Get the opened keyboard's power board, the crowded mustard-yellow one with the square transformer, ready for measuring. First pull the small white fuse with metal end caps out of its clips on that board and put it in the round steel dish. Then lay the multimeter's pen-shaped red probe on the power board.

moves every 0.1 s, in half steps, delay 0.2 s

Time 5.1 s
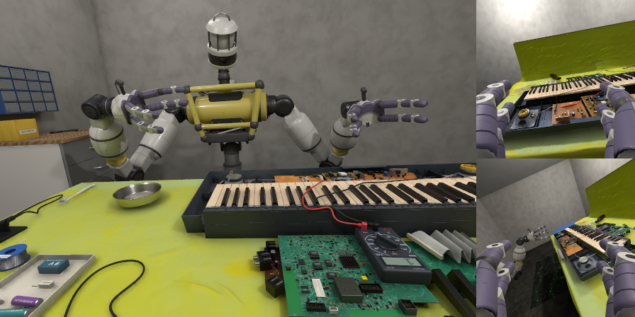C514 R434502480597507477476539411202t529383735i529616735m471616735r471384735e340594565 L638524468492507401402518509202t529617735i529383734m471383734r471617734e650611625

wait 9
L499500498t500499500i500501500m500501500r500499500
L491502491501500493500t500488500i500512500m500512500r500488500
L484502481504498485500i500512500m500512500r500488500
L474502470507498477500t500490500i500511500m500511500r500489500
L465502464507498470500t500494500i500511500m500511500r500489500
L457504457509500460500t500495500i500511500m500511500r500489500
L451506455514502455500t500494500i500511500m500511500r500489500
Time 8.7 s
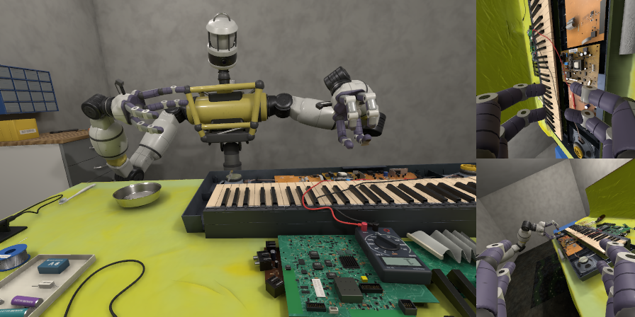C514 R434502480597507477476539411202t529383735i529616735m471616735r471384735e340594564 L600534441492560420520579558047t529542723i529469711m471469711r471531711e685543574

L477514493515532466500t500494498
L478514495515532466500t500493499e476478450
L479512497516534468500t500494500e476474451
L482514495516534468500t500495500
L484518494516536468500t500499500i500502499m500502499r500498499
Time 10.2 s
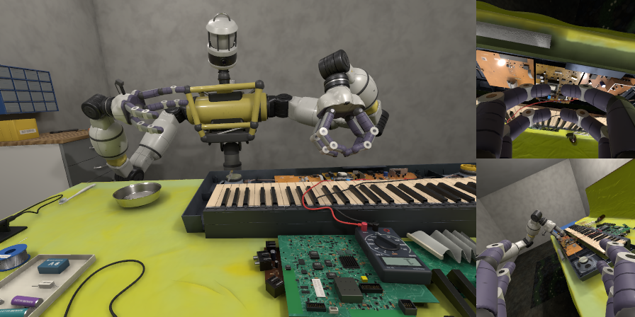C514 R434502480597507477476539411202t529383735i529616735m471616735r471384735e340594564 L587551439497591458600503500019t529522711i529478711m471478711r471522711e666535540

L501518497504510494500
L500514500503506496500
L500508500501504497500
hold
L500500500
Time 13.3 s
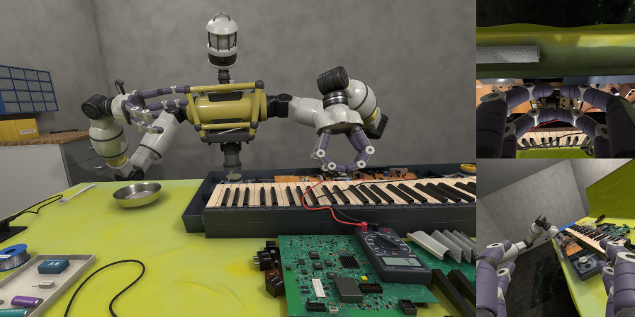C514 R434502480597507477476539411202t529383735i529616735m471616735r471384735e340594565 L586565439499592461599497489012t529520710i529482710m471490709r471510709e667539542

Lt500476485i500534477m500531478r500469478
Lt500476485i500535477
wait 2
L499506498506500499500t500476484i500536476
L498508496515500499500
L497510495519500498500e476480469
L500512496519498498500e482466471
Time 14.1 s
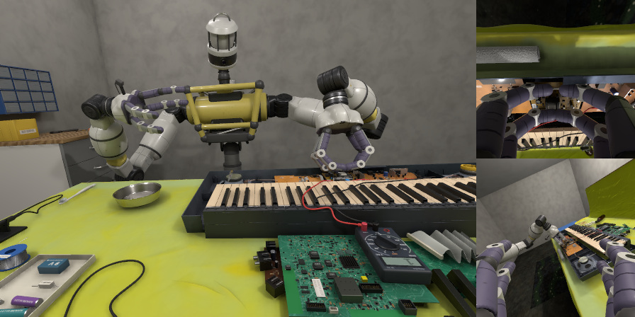C514 R434502480597507477476539411202t529383735i529616735m471616735r471384735e340594564 L586565439499594465599497489012t529519711i529482710m471490708r471510708e664539539

L498512496517498498500e487468477
L501514497516500497500e486478480
L501516497516500497500e483482479
L501518497516498497500m500529482r500470481e483482479
L501520497516498497500e480482477
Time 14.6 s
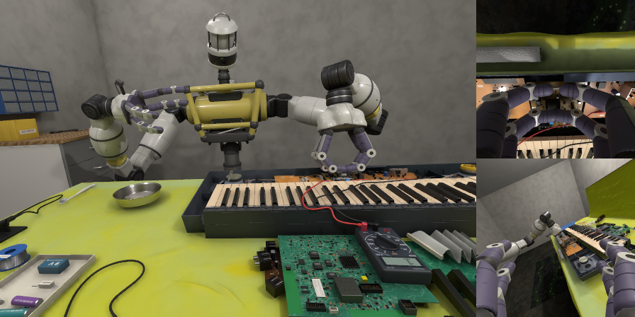C514 R434502480597507477476539411202t529383735i529616735m471616735r471384735e340594565 L586566439500598479599497488011t529519712i529482712m471491706r471509707e661532534

L501520497518500496500e477484476
L501522497520500495500e478484477
L501524497518498496500e478484477
hold
L502526499507500497500
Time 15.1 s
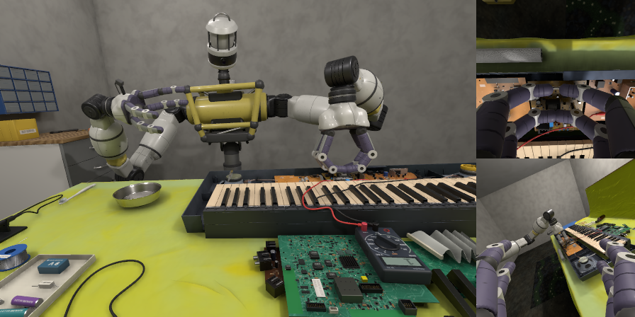C514 R434502480597507477476539411202t529383735i529616735m471616735r471384735e340594565 L586565439501600491599498488011t529519712i529482712m471491706r471509706e657525528

hold
hold
R498492501 L502522499t500478485i500531478m500526486r500474485e496496495
R497482504 L502518499t500481488i500527483m500521490r500478489e499490498
R494470510 L502508499501498497500t500485490i500522486m500517493r500483492e503486501
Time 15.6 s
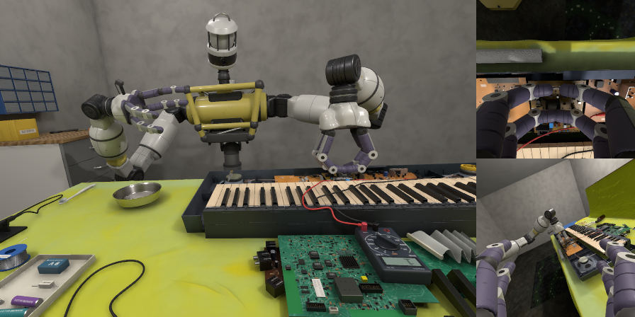C514 R434502480597507477476539411202t529383735i529616735m471616735r471384735e340593564 L586565439502600493599497488011t529519712i529482712m471491706r471509706e656524528

R489460514 L502496499497500499500t500488492i500517490m500512496r500487495e510478506
R481450520 L499482498497500499500t500490493i500514491m500510497r500489496e509466505
R476444523 L496468497497500499500t500492495i500512493m500508497r500492496e504456500
R468444526 L485452492490502503500e506468504
R465448528 L475444485480504505500t500493496i500510494m500507497r500493497e507478505
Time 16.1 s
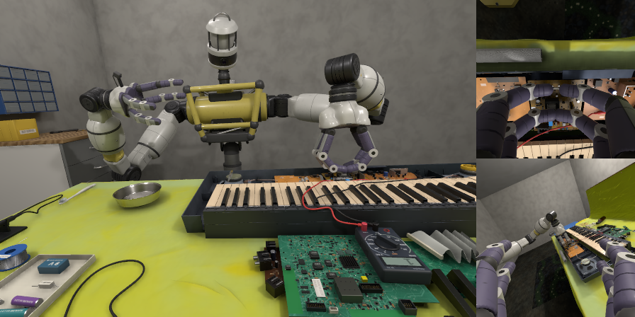C514 R431493483597507477476539411202t529383735i529616735m471616735r471384735e337589562 L586563439502600491599497489011t529519712i529482712m471490709r471510709e658519529

R459452529 L452444479472506507500t500496497i500506496m500503498r500496498
R454458529 L430450476468510507500r500497498
R451462528 L414460475466512508500m500503498r500497498
R450466531 L402466477467512509500m500504498r500496498
R452476525 L396474482471512510500t500495497i500507496m500505498
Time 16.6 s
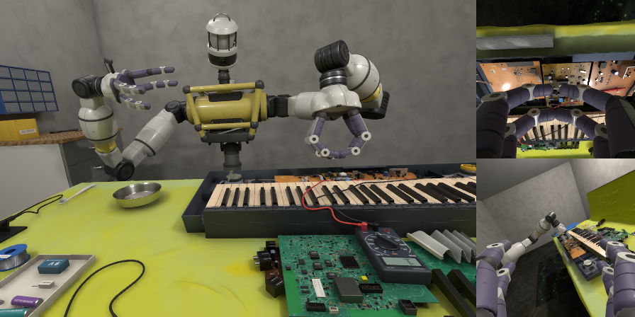C514 R421480491597507477476539411202t529383735i529616735m471616735r471384735e329580560 L576550433498596472599497485012t529519711i529482711m471489710r471511710e659514529

R457482521 L391480482474512510500i500508495r500494497
R468488516 L392484484478512510500t500494497i500509495m500506497e471508476
R477490511 L394486487480514510500m500507497r500493497e462518472
R482494509 L391486491482514509500r500493496e453526467
R487498504 L389492492486514507500e453522467
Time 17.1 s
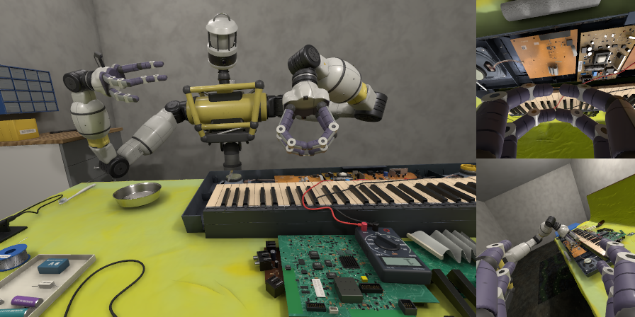C514 R408473497597507477476539411202t529383735i529616735m471616735r471384735e321575563 L545541426487585449597499474012t529519711i529482711m471490710r471511710e650516522

L389494492487512506500
L387494493488512508500
R500500500 L390496493490512507500
L389498496492512506500
L387498497494512505500
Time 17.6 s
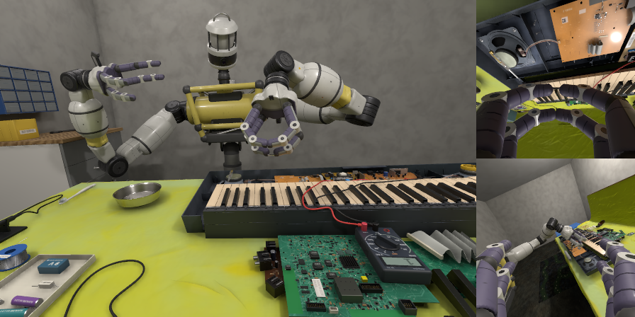C514 R406472498597507477476539411202t529383735i529616735m471616735r471384735e321575563 L518539423478578442594500465012t529519711i529482711m471490710r471511710e637519513

L386500498494512505500
L387502497493510503500e431500472
L390504498495510503500
L388504499497512504500
L388508499497512504500
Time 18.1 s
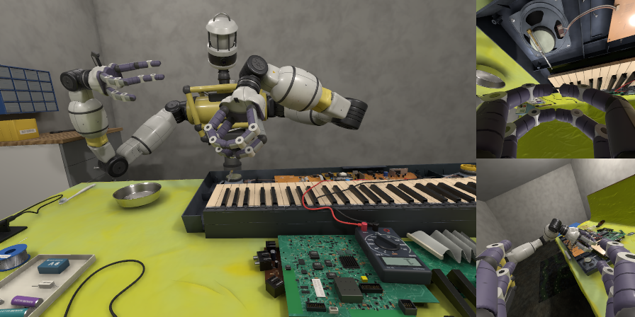C514 R406472498597507477477539411202t529383735i529616735m471616735r471384735e321575563 L485538421470574440589500455012t529519711i529482711m471490710r471511710e613519502

L388510499497510504500
L386510500497510504500
L391514500499510503500
L388518499499510503500
L388520499500508500500
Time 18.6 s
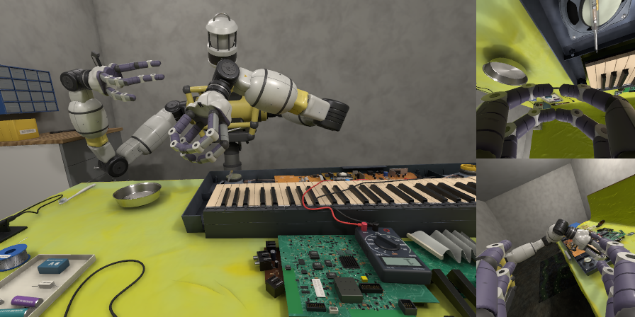C514 R406472498597507477476539411202t529383735i529616735m471616735r471384735e321575563 L457540421464574443585501447012t529519711i529482711m471490710r471511710e594520497

L391524500500508500500e411498496
L390528498500508500500e409500500
L394532498500508500500e411504503
L408534498500506500500e423506506
L426530498498504501500
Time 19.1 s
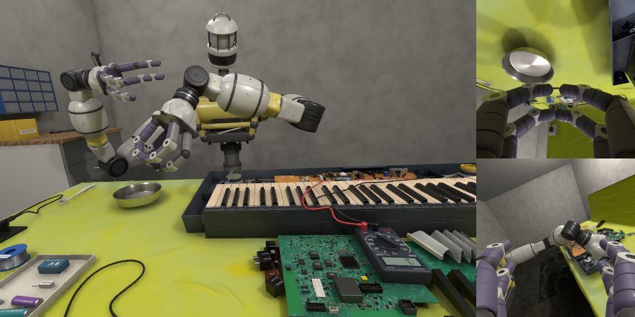C514 R406472498597507477477539411202t529383735i529616735m471616735r471384735e321575563 L427545420461576448580501440012t529519711i529482711m471490710r471511710e568519495

L444528498498504501500
L456528497
L471520496498500501500
L481512498498500501500
L491506500
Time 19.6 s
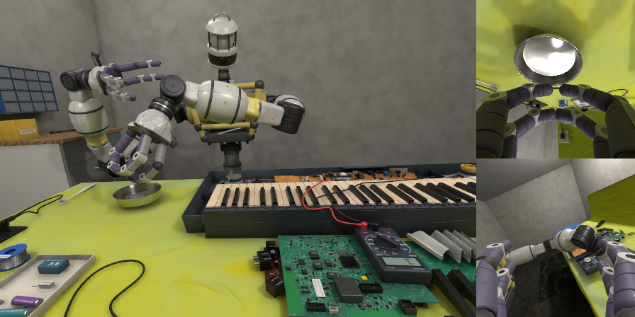C514 R406472498597507477476539411202t529383735i529616735m471616735r471384735e321575563 L408553419460577451578500437012t529519711i529482711m471490710r471511710e550519497

Lt500496498i500507497m500504498r500496498
Lt500497498i500505497m500502499r500498499
hold
L500502500
L500508504
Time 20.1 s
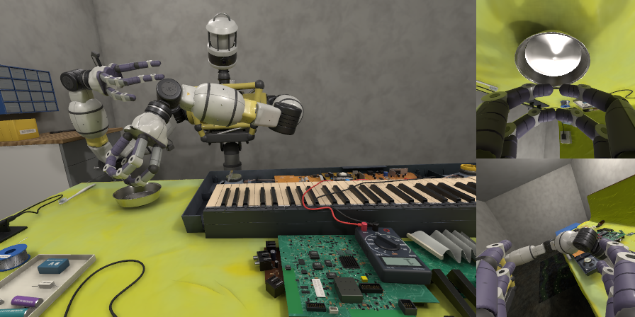C514 R406472498597507477476539411202t529383735i529616735m471616735r471384735e321575563 L406555419460577450578500437012t529520711i529482711m471490710r471511710e548520497

L500516509
L500528513
L500534513
L500534509
L500528504
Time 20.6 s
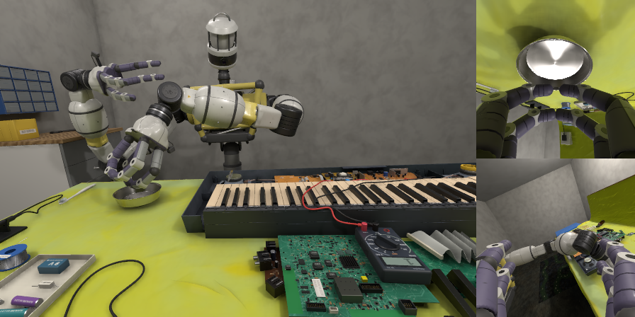C514 R406472498597507477476539411202t529383735i529616735m471616735r471384735e321575563 L406558421459577450578500437012t529520711i529482711m471489710r471511710e549522497

L501520502
L500512500t500498499i500504498m500502499r500498499
L500506500t500499500i500501500m500501500r500499500
Lt500501500i500499500m500499500r500501500
Lt500503500i500496500m500497500r500503500
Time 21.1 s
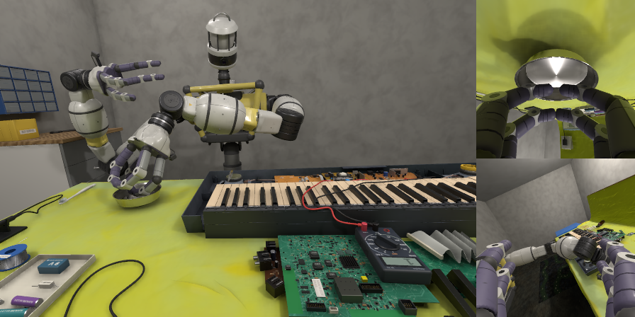C514 R406472498597507477476539411202t529383735i529616735m471616735r471384735e321575563 L406565422459576450578500437012t529520712i529482711m471489710r471511710e550527497

Lt500506500i500494500m500495500r500505500
Lt500503499i500496500m500490500r500510500
Lm500491500
Lt500499499
hold
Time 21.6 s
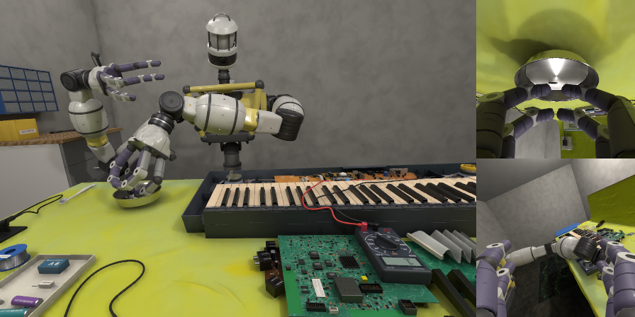C514 R406472498597507477476539411202t529383735i529616735m471616735r471384735e321575563 L406565422459577450578500437021t529524711i529477711m471484710r471517710e550527497

Lt500499500
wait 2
L503484501500498500500
L509468500503496501500
L520450499504490503500
L533440499507486505500
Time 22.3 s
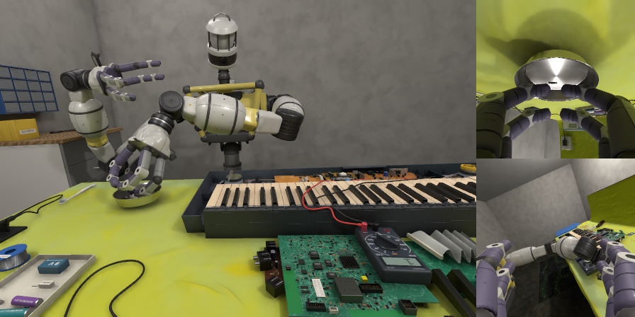C514 R406472498597507477476539411202t529383735i529616735m471616735r471384735e321575563 L406564422460576450578500438020t529523711i529477711m471478710r471522711e550526497

L554434505509480509500e540470491
L574432506511476513500e557478490
L592440506511472514500e572494492
L598454506512470516500e575504495
L603464506513470518500e583508497
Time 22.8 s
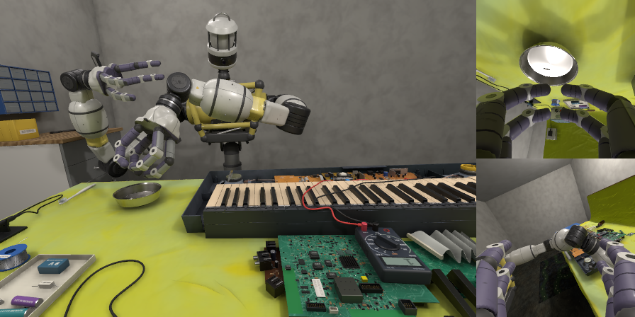C514 R406472499597507477476539411202t529383735i529616735m471616735r471384735e321575563 L418547423461576448586510451020t529523711i529477711m471478710r471523711e559520496

L610468507515470517500e585512501
L607476506515472517500
L607480506515472517500
L609482505517472516500
L611484504517470516500
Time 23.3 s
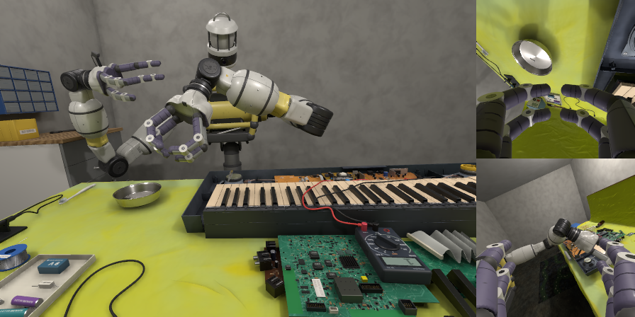C514 R406472498597507477476539411202t529383735i529616735m471616735r471384735e321575563 L445537426462575446593531477020t529523711i529477711m471478710r471523711e582524496

L614486505517470516500
L612490506515470517500
L611492504514472515500e578514522
L613492503517470516500e578510524
L612492501517472516500
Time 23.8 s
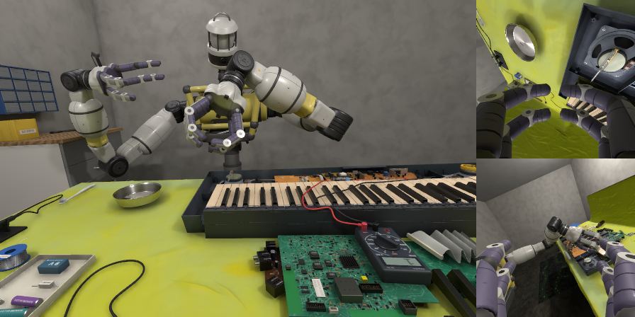C514 R406472498597507477476539411202t529383735i529616735m471616735r471384735e321575563 L475532428463575445587548507020t529523711i529477711m471478710r471523711e604531500

L610496502517472516500
L614496500518470518500
L614496500518470518500
L614498500518472518500
L611500499519472515500
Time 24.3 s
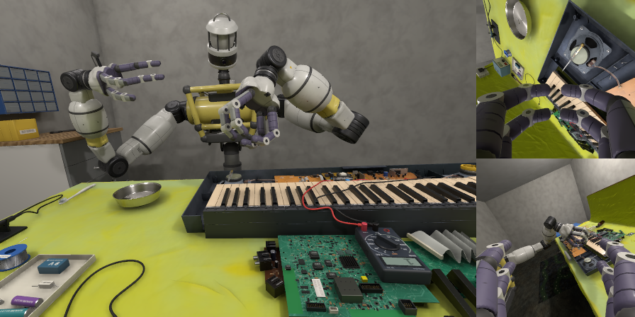C514 R406472498597507477476539411202t529383735i529616735m471616735r471384735e321575563 L508530429464576446569561539020t529523711i529477711m471478710r471523711e629537511

L611500499519472517500
L613502499519472517500
L615502498518470518500
L614502496518470518500e564500549
L614504496520470519500e562498550
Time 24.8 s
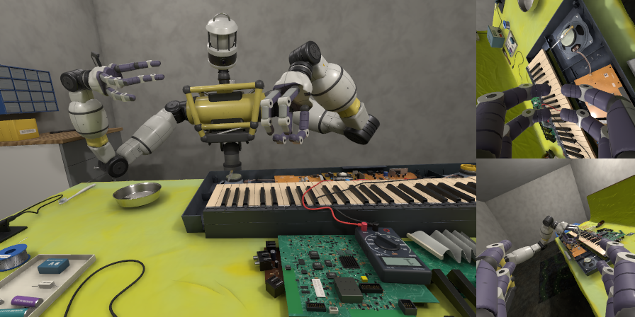C514 R406472498597507477476539411202t529383735i529616735m471616735r471384735e321575563 L538530430463577448544563563020t529523711i529477711m471478710r471523711e647540524

L613506494520472519500
L613510494520472519500
L612510492520470519500
L611512490522470518500
L610516489522472518500
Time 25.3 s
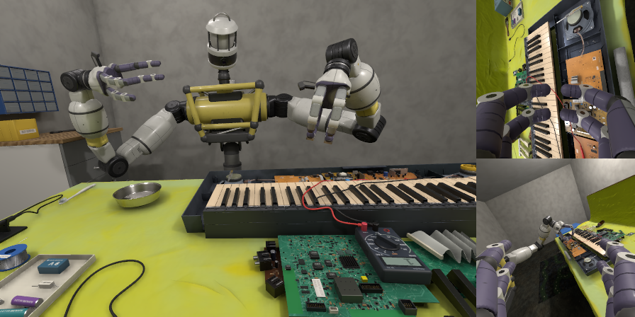C514 R406472498597507477476539411202t529383735i529616735m471616735r471384735e321575563 L568531429461579452512556582020t529523711i529477711m471478710r471523711e662541538

L607522486522472518500
L606526484524472517500
L604534481525472519500
L600542478525472519500
L584546477523474515500
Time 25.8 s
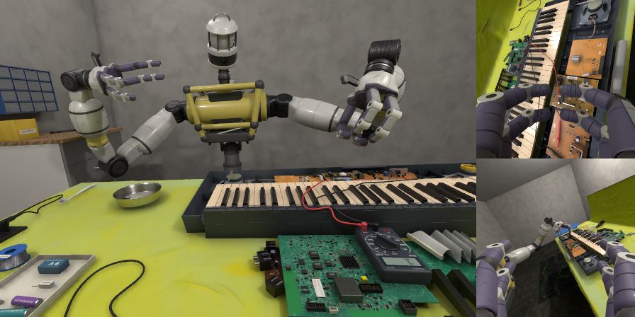C514 R406472498597507477476539411202t529383735i529616735m471616735r471384735e321575563 L597537426457580459480536591020t529523711i529477711m471478710r471523711e671541548

L566548477520478510500
L549548478517484507500
L535546481513488505500
L521540483510490502500
L512530488506492499500
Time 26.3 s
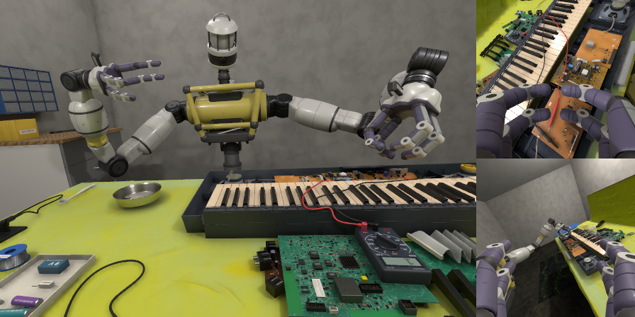C514 R406472498597507477476539411202t529383735i529616735m471616735r471384735e321575563 L615548422451581467461514591020t529523711i529477711m471478710r471523711e671542549

L507520492504496498500
L504514494502498499500
L501508497
hold
hold
